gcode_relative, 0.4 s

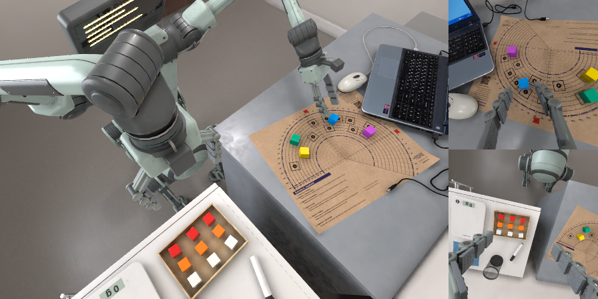R 578 -104 275, 0 0 -100, 0 100 0, 116. L 566 407 51, 56 11 -82, 19 -98 0, 50. Camera 768 -135 663, -43 27 -86, 64 76 -8

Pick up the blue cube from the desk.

T1 G91 G1 X0.0 Y0.1 Z0.0
T2 G91 G1 X18.0 Y1.4 Z-24.3 A0.1 B-0.1 C0.6 S50.1
